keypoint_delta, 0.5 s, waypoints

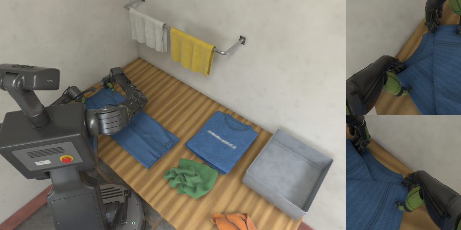R -429 1106 1162, -1 100 1, -75 -2 66, 56, tips 14 11 124, 21 82 125, 4 82 126, -13 82 122, -28 83 109. L -570 1107 1027, 1 100 0, 42 -1 -91, 56, tips 14 -12 125, 21 -82 125, 4 -82 125, -13 -82 122, -27 -84 110. Base. Camera 1924, 0 76 65, 100 0 0

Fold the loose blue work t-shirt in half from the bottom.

R501503499474500523524501479t502520498i500487498m500490499r500490500l500490500 L500504498484501534513500471t501479497i500515499m500510499r500511500l500512500 B500500500
